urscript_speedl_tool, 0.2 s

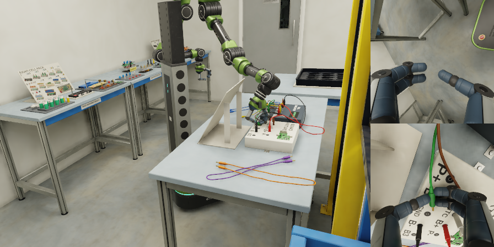R 345 591 1436, 4 100 -5, 100 -4 9, 5, tips 0 -12 127, 12 11 130, -12 11 130. L 150 566 2485, 50 84 20, -78 54 -32, 20, tips 0 19 130, 12 -18 131, -12 -18 131. Base. Camera 1505, -3 36 93, 100 7 0

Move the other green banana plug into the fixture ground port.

speedl(in_tool([-0.010, 0.001, -0.078, 0.00, 0.00, 0.00]), a=5) # right
rq_move(255) # right
set_thumb([0.000, 0.005, 0.000]) # right
set_index([0.000, -0.005, 0.000]) # right
set_middle([0.000, 0.000, 0.000]) # right
speedl(in_tool([0.002, -0.001, 0.000, 0.00, 0.00, 0.00]), a=5) # left
rq_move(215) # left
set_thumb([0.000, 0.000, 0.000]) # left
set_index([0.000, 0.000, 0.000]) # left
set_middle([0.000, 0.000, 0.000]) # left
set_base([0.000, 0.000, 0.00])
